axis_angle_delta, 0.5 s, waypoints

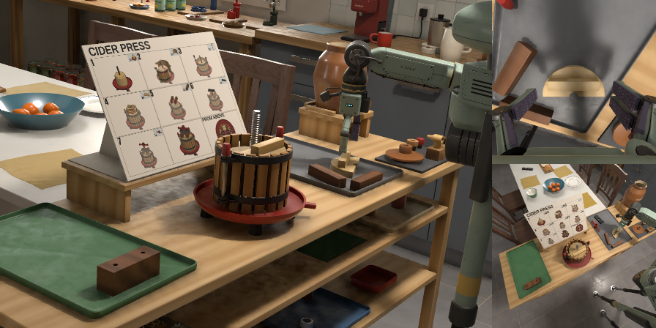R 682 -120 71, 0 0 -100, 55 -83 0, 117. Base. Camera -631 1433 657, 70 -64 -31, -65 -75 8

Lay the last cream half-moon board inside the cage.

position: 0.0 0.1 -2.9; rotation: -0.62 -0.72 -0.32 0.2
base: 0.0 0.0 0.0
